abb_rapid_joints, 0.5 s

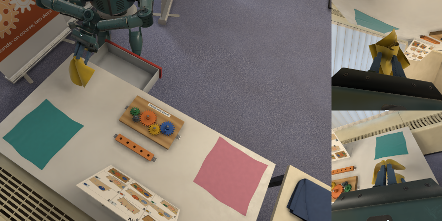R joints 120 16 -101 80 -115 96 92, 611 -128 1075, 68 -44 -59, -55 -83 -1, 6. L joints 102 3 -98 92 -152 69 -88, 573 -132 985, 91 -28 -32, 29 96 -1, 29. Torso joints 254. Base. Camera 1345 231 1955, -42 8 -90, 6 100 6
T_ROB_R: MoveAbsJ [119.7,15.7,-101.3,80.5,-115.3,95.7,92.2], vmax, fine, tool0;
T_ROB_R: g_MoveTo 5.8;
T_ROB_L: MoveAbsJ [101.9,2.6,-98.5,92.4,-151.6,69.3,-87.6], vmax, fine, tool0;
T_ROB_L: g_MoveTo 28.7;
Set_torso [254.2];
Set_base [0.0,0.0,0.0];

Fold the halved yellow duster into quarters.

T_ROB_R: MoveAbsJ [119.7,15.6,-101.3,80.4,-115.3,95.7,92.2], vmax, fine, tool0;
T_ROB_R: g_MoveTo 4.3;
T_ROB_L: MoveAbsJ [101.8,9.1,-96.1,101.6,-151.7,70.5,-83.3], vmax, fine, tool0;
T_ROB_L: g_MoveTo 30.2;
Set_base [0.3,0.1,0.0];
